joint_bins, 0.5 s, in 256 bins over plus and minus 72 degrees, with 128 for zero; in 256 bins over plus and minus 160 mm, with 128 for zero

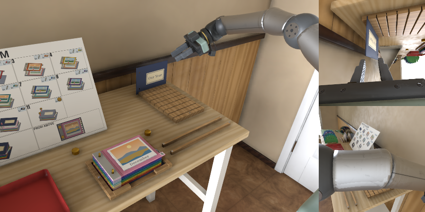R joints 18 63 8 46 54 75 -110, 785 -2 145, 27 82 -51, -96 25 -11, 28. Torso joints 449. Camera 51 685 536, 65 -54 -53, -61 -79 6

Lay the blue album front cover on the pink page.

128 138 129 111 127 135 129 65 128
